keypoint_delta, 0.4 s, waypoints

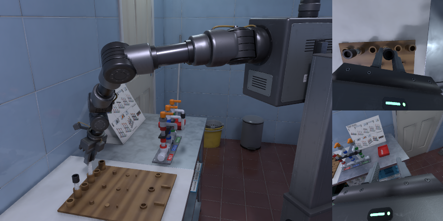R 471 389 1533, -86 35 37, 39 0 92, 48. L -329 560 986, -32 93 17, 48 0 88, 25. Camera 682, 0 33 94, 100 1 0

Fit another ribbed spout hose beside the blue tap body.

R500500500 L525433508489500479513500523
